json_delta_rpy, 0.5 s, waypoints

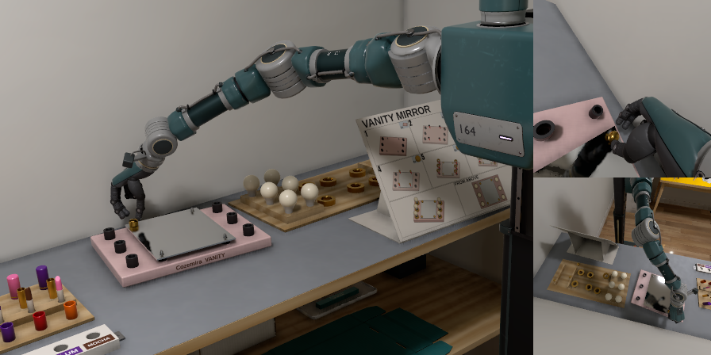R 414 -776 72, 0 0 -100, 46 -89 0, 27, tips 15 26 124, 24 67 125, 6 68 125, -10 40 66, -21 39 59. Base. Camera 1014 718 677, -53 -79 -32, -82 57 -7

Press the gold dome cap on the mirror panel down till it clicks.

{"arm": {"position": {"x": 1.5, "y": -1.4, "z": 2.4}, "rotation": {"roll": 0.0, "pitch": 0.1, "yaw": 0.0}, "grip": 0.18, "thumb": {"thumb_x": 0.0, "thumb_y": 5.0, "thumb_z": 0.0}, "index": {"index_x": 0.0, "index_y": -5.2, "index_z": 0.0}, "middle": {"middle_x": 0.0, "middle_y": -5.3, "middle_z": 0.0}, "ring": {"ring_x": -0.1, "ring_y": 0.5, "ring_z": -0.6}, "little": {"little_x": 0.4, "little_y": 0.1, "little_z": 0.2}}, "base": {"forward": 0.1, "left": 0.0, "turn_left": 0.0}}
